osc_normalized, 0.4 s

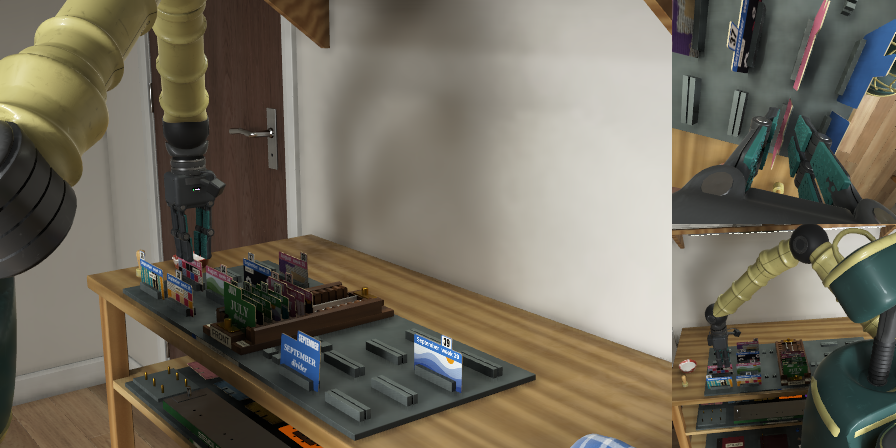R 750 165 86, 0 -1 -100, -93 36 0, 24. Camera -486 -1029 541, 80 56 -24, 57 -82 -2

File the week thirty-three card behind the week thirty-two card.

[0.000, -0.002, 0.001, 0.004, 0.001, 0.000, 1.00]
